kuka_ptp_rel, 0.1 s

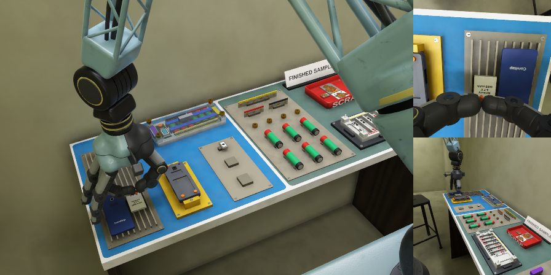R joints -14 42 10 114 -16 25 -54, 613 222 50, 1 -1 -100, 0 100 -1, 0, tips 0 -14 158, 30 94 176, 0 9 160, -30 102 173. Torso joints 548. Base. Camera -24 287 670, 73 -28 -62, -40 -91 -7

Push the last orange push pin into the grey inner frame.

PTP_REL {A1 1.96, A2 0.24, A3 0.22, A4 -0.46, A5 -0.29, A6 0.26, A7 -1.59}
